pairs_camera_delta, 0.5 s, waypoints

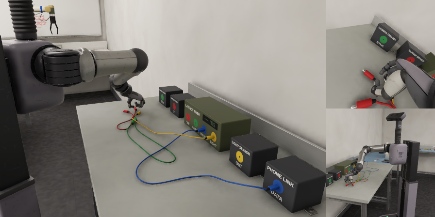R -138 -2 1360, -6 83 56, 97 -9 24, 9, tips 14 24 91, 14 55 92, 5 36 63, -8 34 56. Base. Camera 1292, -1 -94 -33

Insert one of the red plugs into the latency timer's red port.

position x=+0 y=+19 z=+8 rotation rx=+0.0 ry=-0.3 rz=-0.1 grip=-7 thumb thumb_x=+0 thumb_y=+5 thumb_z=+0 index index_x=+1 index_y=-7 index_z=+0 middle middle_x=+0 middle_y=+0 middle_z=+0 ring ring_x=+0 ring_y=+0 ring_z=+1 | base forward=+0 left=+0 turn_left=+0.0
